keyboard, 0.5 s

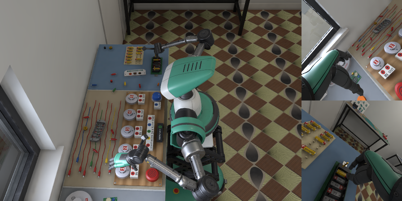R -3 1498 1698, 1 99 13, 6 -13 99, 3, tips 15 33 125, 16 59 126, 6 44 73, -10 40 64, -21 40 56. L -177 1318 688, 0 100 0, 95 0 -31, 96, tips 15 12 123, 21 -106 124, 4 -106 125, -13 -107 122, -28 -104 102. Base. Camera 1563, -3 77 64, 100 4 0

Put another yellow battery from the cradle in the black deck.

R> a120 r18 w34 k4 j3 z7 thumb 0 -1 0 little 0 0 3
